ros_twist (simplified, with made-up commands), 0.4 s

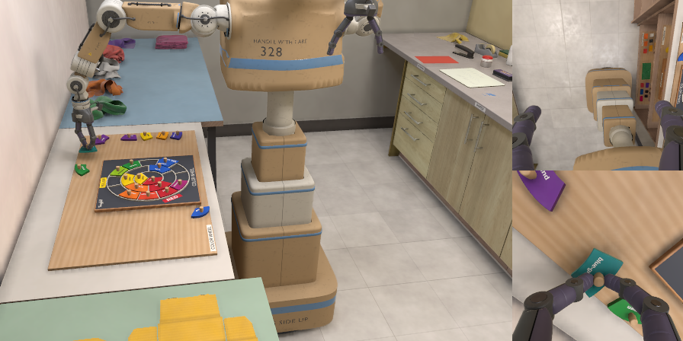R -15 -717 62, 0 0 -100, 74 68 0, 9, tips 0 -12 146, 0 14 146. L 394 109 508, 0 0 -100, 0 -100 0, 126, tips 0 75 146, 0 -74 147. Base. Camera 1718 -435 897, -85 17 -49, 18 98 3

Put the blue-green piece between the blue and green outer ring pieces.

right_twist: {linear: {x: 0.038, y: 0.081, z: 0.051}, angular: {x: -0.01, y: 0.00, z: 1.15}}
right_gripper: {position: 0.000}
right_thumb: {thumb_x: 0.000, thumb_y: 0.026, thumb_z: -0.010}
right_index: {index_x: 0.000, index_y: -0.034, index_z: -0.018}
left_twist: {linear: {x: 0.000, y: 0.001, z: 0.000}, angular: {x: 0.00, y: 0.00, z: 0.00}}
left_gripper: {position: 0.126}
left_thumb: {thumb_x: 0.000, thumb_y: 0.000, thumb_z: 0.000}
left_index: {index_x: 0.000, index_y: 0.000, index_z: 0.000}
cmd_vel: {linear: {x: 0.000, y: 0.000}, angular: {z: 0.000}}
